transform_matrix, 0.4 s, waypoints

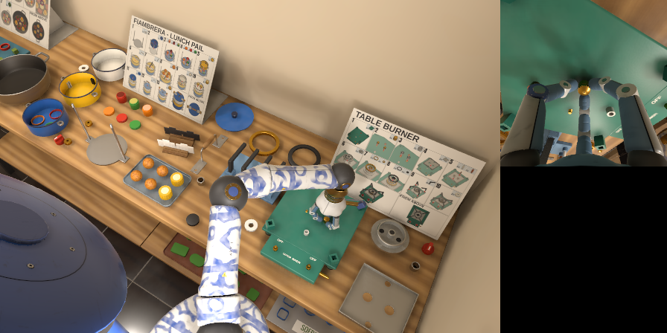R 579 -61 916, 0 2 -100, -99 13 0, 20, tips 0 -19 146, 17 8 145, -13 9 144. Base. Camera -85 -157 2079, 50 29 -81, 50 -86 1
matrix: -0.132 -0.991 -0.003 0.579 -0.991 0.132 0.015 -0.061 -0.015 0.005 -1.000 0.916; gripper: 0.020; thumb: 0.000 -0.019 0.146; index: 0.017 0.008 0.145; middle: -0.013 0.009 0.144
base: 0.000 0.000 0.000

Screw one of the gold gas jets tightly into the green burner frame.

matrix: -0.096 -0.995 -0.003 0.579 -0.995 0.096 0.016 -0.061 -0.015 0.005 -1.000 0.916; gripper: 0.022; thumb: 0.000 -0.020 0.145; middle: -0.014 0.009 0.144
